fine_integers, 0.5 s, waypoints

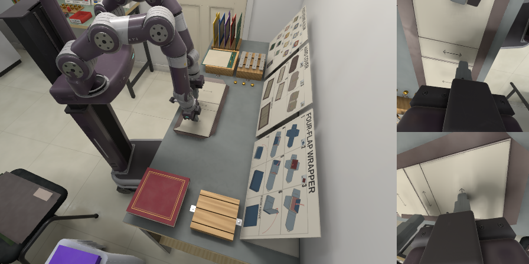R 439 -114 836, 18 22 -96, -26 -93 -26, 0. L 441 16 872, 7 -2 -100, -96 27 -7, 0. Base. Camera 495 -797 1604, -4 61 -79, 100 2 -3
43926,-11416,83569,-28565,4123,-2115,0,44079,1611,87174,-18732,24662,-910,0,0,0,0

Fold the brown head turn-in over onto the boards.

43927,-11411,82681,-28604,4125,-2082,0,56434,-1824,87583,-18205,23988,-2400,6,0,-7,-4
